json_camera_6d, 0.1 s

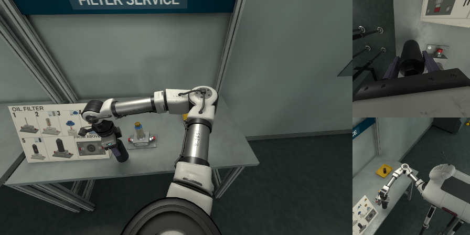R -274 140 607, 1 71 71, -39 -65 65, 58. Base. Head -5 44. Camera 659, 0 -71 -70
{"arm": {"position": [-0.274, 0.140, 0.607], "rotation": [-0.920, 0.281, -0.274, -0.392, -0.647, 0.653], "gripper": 0.058}, "base": [0.000, 0.000, 0.000], "head": [-0.088, 0.775]}

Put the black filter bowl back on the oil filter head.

{"arm": {"position": [-0.269, 0.099, 0.580], "rotation": [-0.679, 0.522, -0.517, -0.734, -0.469, 0.491], "gripper": 0.048}, "base": [0.000, 0.000, 0.000], "head": [-0.086, 0.774]}
